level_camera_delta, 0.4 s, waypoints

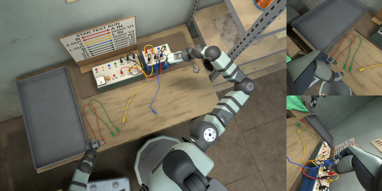R 132 1145 456, -26 96 9, -96 -25 -9, 1, tips 13 30 105, 13 49 106, 5 38 53, -8 36 47. L -239 1256 48, 56 65 51, 76 -65 0, 17, tips 13 -19 104, 13 -60 105, 5 -37 62, -8 -34 56. Base. Camera 2268, 0 97 24, 100 0 0

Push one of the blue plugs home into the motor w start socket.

R480479588530484500499t502518493i503482493m500500501r500500500 L500500500500500500501t500500500i500500500m500500500r500500500 B500500500
